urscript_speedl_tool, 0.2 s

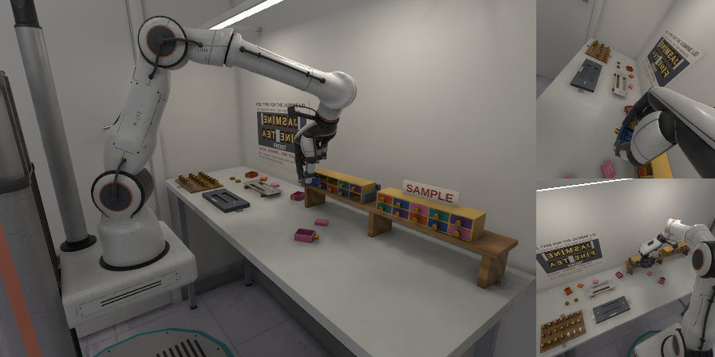R 103 261 900, -6 100 -1, -23 -1 97, 19, tips 22 39 176, 22 96 178, 9 64 89, -15 61 80, -31 60 73. Base. Camera 405, -1 28 96, 100 4 0

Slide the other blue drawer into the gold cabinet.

speedl(in_tool([-0.047, -0.015, 0.008, 0.11, -0.01, -1.12]), a=5)
rq_move(247)
set_thumb([0.000, 0.000, 0.000])
set_index([0.000, 0.000, 0.000])
set_middle([0.000, 0.000, 0.000])
set_ring([0.000, 0.000, 0.000])
set_little([0.000, 0.000, 0.000])
set_base([0.000, 0.000, 0.00])
